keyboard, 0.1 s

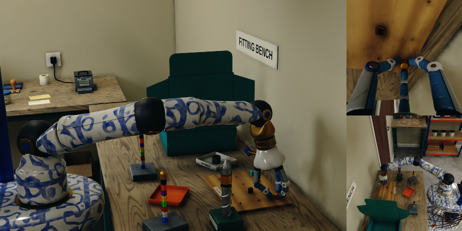R 284 673 1391, 23 97 1, 97 -23 7, 24, tips 0 -20 147, 17 10 147, -17 10 146. Base. Camera 1554, -1 30 96, 100 3 0

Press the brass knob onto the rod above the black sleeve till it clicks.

> f1
